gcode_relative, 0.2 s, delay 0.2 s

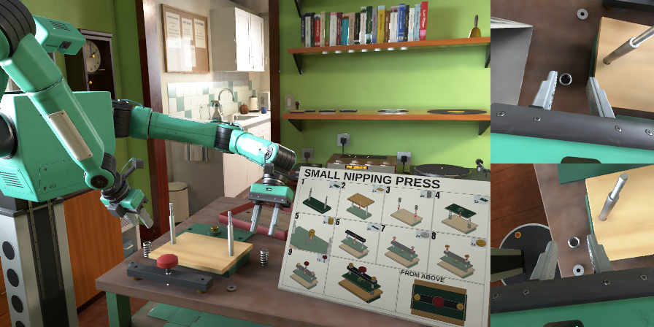R 387 3 109, 0 57 -82, 100 2 1, 42. L 702 125 92, 1 -57 -82, -100 -2 0, 42. Base. Camera 1147 -759 483, -48 85 -21, 88 48 -3

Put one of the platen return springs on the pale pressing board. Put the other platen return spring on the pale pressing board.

T1 G91 G1 X-1.3 Y-3.2 Z-15.7 A0.0 B0.0 C0.0 S42.8
T2 G91 G1 X2.4 Y5.8 Z-9.2
